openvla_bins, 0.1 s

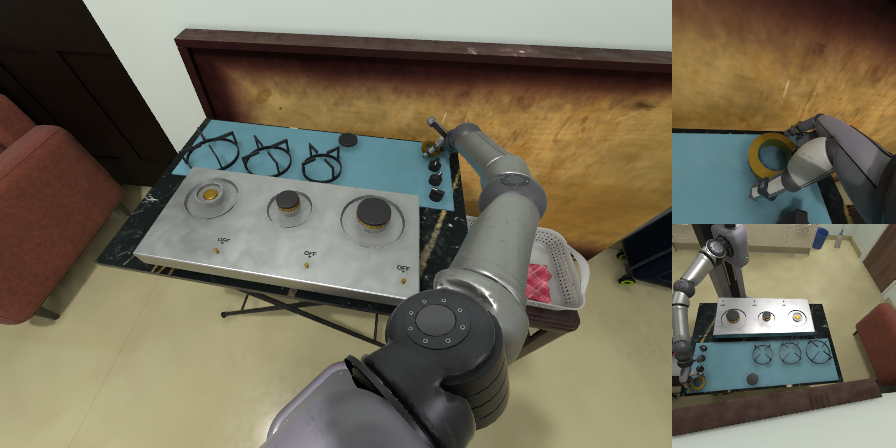R 313 -244 848, -37 20 91, 69 -59 41, 54, tips 13 -6 104, 12 84 105, 5 37 62, -8 34 55. Base. Head -40 55. Camera 1294, 0 -57 -82

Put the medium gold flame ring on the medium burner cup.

128 128 128 128 127 127 145 128 128 128 128 128 128 128 128 128 128 128 128 128 128 128 128 128
